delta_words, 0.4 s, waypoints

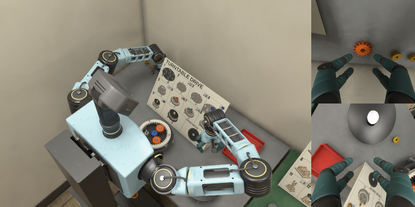R 194 1160 649, 0 100 0, -100 0 -1, 46, tips 19 -31 131, 19 31 131, -19 31 131, -19 -31 131. L 7 1259 1234, 24 92 31, -79 0 62, 47, tips 19 31 131, 19 -32 131, -19 -31 131, -19 31 131. Base. Camera 1310, -3 79 61, 100 4 0

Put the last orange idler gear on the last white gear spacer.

R right 0 close 1t500500500i500500500m500500500r500500500 L right 1 down 8 near 1 open 10t500505500i500495500m500495500r500505500 B500500500
